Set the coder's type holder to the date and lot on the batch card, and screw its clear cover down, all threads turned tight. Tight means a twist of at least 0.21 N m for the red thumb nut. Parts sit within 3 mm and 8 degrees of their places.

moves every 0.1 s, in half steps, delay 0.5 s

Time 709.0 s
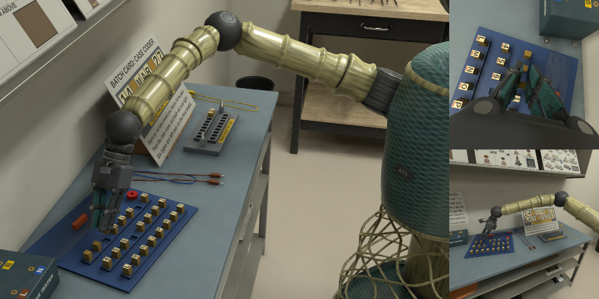C532 R428714517477585452409499542015e499643647

R540498600502496498500
R542496598502496498500
R539496600502496498500
R539496600500494498500
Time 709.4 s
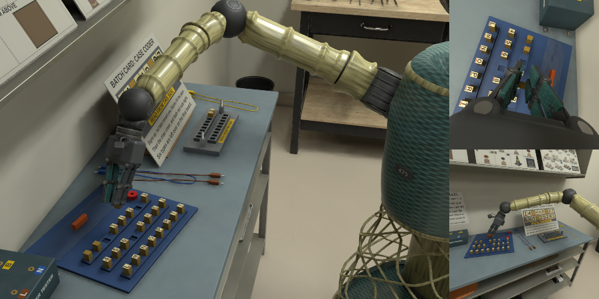C532 R435709535478584451408499540015e504641667

R541498600
R539498600502496498500
R539496600502496498500
R541496600502496498500
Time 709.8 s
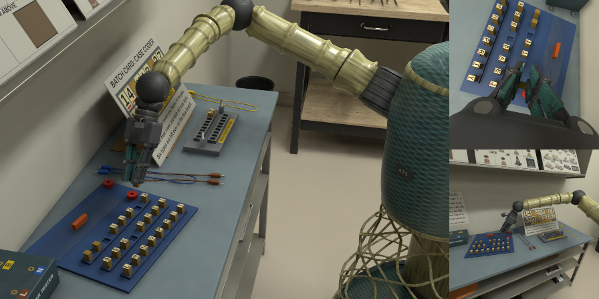C532 R444708557479585451407499538015e512644690

R541496600502496500500
R539496600500494500500
R540498600
R540498600502496498500
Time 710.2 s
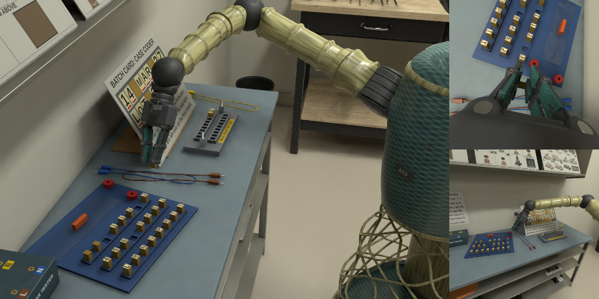C532 R453707579481585450406500535015e523654712

R541498600502496498500
R541496600502496498500
R539496600502496498500
R540498598502494498500
